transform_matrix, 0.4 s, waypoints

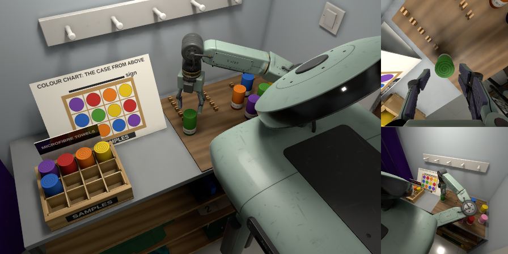R 609 13 936, 0 1 -100, -65 -76 0, 64. Base. Camera -128 406 1709, 60 -32 -73, -45 -89 2
matrix: 0.757 -0.654 -0.001 0.609 -0.654 -0.757 0.007 0.013 -0.006 -0.005 -1.000 0.936; gripper: 0.064
base: 0.000 0.000 0.000

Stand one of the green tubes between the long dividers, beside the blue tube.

matrix: 0.756 -0.654 -0.001 0.608 -0.654 -0.756 0.005 0.014 -0.004 -0.003 -1.000 0.883
